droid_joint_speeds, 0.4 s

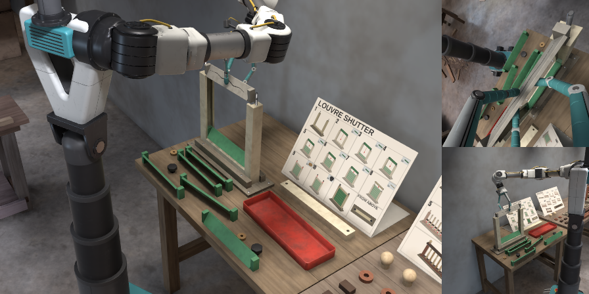R joints 78 30 -77 76 106 -104 73, 555 -134 349, -46 20 -87, 79 -36 -50, 41, tips 0 4 198, 33 21 199, -32 20 199. Torso joints 513. Base. Camera -870 -965 1206, 71 42 -56, 52 -86 0

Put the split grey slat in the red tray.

[0.11, 0.34, -0.12, 0.69, 0.24, 0.17, 0.35, 0.77, 0.000, 0.000, 0.000, 0.002, -0.002, 0.003, -0.003, 0.002, 0.002, 0.000, 0.000, 0.000, 0.000]
